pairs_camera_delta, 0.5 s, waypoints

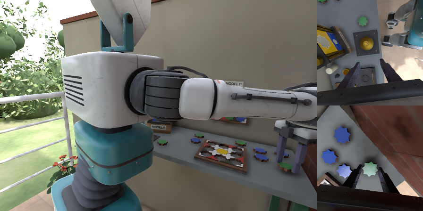R 516 237 609, -2 97 22, 15 22 -96, 57. L -153 5 873, -2 98 22, -48 18 -86, 70. Base. Camera 390, 2 -98 -22

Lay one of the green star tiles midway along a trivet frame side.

R: position x=-71 y=-32 z=+32 rotation rx=-0.1 ry=-2.9 rz=-0.7 grip=-10 | L: position x=+0 y=+0 z=+0 rotation rx=-0.1 ry=+0.0 rz=+0.1 | base forward=+0 left=+0 turn_left=+0.0
